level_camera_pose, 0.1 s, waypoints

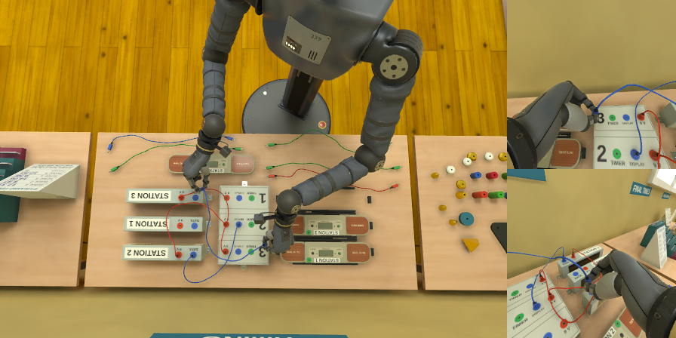R -171 1042 101, 15 80 -58, -84 -21 -51, 0, tips 15 38 124, 16 60 126, 6 45 63, -10 43 55, -22 42 51. L 45 1075 -90, -42 89 -16, -32 2 95, 0, tips 15 -37 124, 16 -57 126, 7 -45 62, -10 -43 55, -22 -42 50. Base. Camera 1261, 0 99 15, 100 0 0
R457761275515580442416479449000t500500500i500500500m500500500r500500500l500500500 L511769227458589484468502595000t500500500i500500500m500500500r500500500l500500500 B500500500

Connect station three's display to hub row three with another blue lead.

R453762274516577439412483455000t501513496i502485495l501499501 L504771225450584480467502594000t506471487i506531484l501501501
